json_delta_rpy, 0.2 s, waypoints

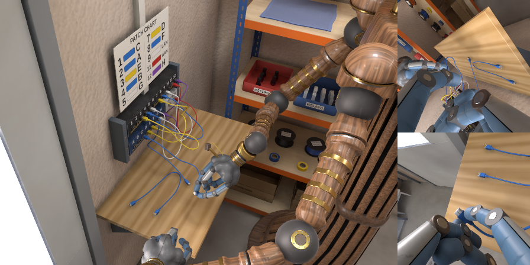R 508 364 168, 55 47 -69, -43 -55 -72, 0, tips 0 21 147, 14 0 181, 0 -24 104, -14 1 181. L 510 609 192, 2 -86 -52, -2 52 -86, 0, tips 0 -33 116, 20 0 179, 0 8 148, -20 0 179. Base. Camera 266 1226 1254, 22 -72 -66, -94 -34 5

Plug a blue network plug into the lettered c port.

{"right": {"position": {"x": -1.1, "y": 9.6, "z": -24.0}, "rotation": {"roll": -6.9, "pitch": 1.2, "yaw": 5.9}, "thumb": {"thumb_x": 0.0, "thumb_y": 4.4, "thumb_z": -6.0}, "index": {"index_x": -11.6, "index_y": -0.1, "index_z": -6.1}, "middle": {"middle_x": 0.0, "middle_y": -1.2, "middle_z": 7.3}, "ring": {"ring_x": 13.4, "ring_y": -0.2, "ring_z": -6.9}}, "left": {"position": {"x": -0.1, "y": 0.0, "z": 0.1}, "thumb": {"thumb_x": 0.0, "thumb_y": -1.0, "thumb_z": 2.9}, "index": {"index_x": -0.1, "index_y": -0.1, "index_z": 0.0}, "middle": {"middle_x": 0.3, "middle_y": 8.7, "middle_z": -8.1}, "ring": {"ring_x": 0.1, "ring_y": -0.1, "ring_z": 0.0}}, "base": {"forward": 0.1, "left": 0.0, "turn_left": 0.0}}
